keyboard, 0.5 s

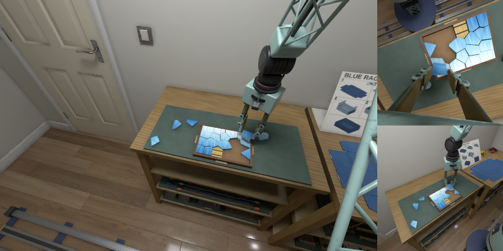R 278 587 517, 1 100 1, -74 0 67, 54. Camera 674, 0 73 68, 100 0 0

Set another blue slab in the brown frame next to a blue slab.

> a58 f8 s55 e38 x5
